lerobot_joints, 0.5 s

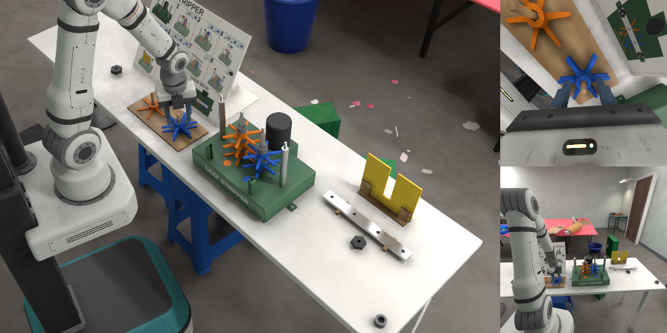R joints -16 13 138 0 29 122, 384 93 57, 0 0 -100, 96 -28 0, 48. Torso joints 431. Base. Camera -46 -1087 1252, 33 57 -75, 87 -49 1
{"j1.pos": -16.0, "j2.pos": 13.1, "j3.pos": 138.3, "j4.pos": -0.1, "j5.pos": 28.8, "j6.pos": 122.2, "grip.pos": 44, "t1.pos": 430.7, "forward.pos": 0.0, "left.pos": 0.0, "turn_left.pos": 0.0}

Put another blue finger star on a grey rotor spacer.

{"j1.pos": -16.0, "j2.pos": 14.6, "j3.pos": 138.7, "j4.pos": -0.2, "j5.pos": 26.7, "j6.pos": 122.2, "grip.pos": 18, "t1.pos": 430.7, "forward.pos": 0.1, "left.pos": 0.0, "turn_left.pos": 0.0}
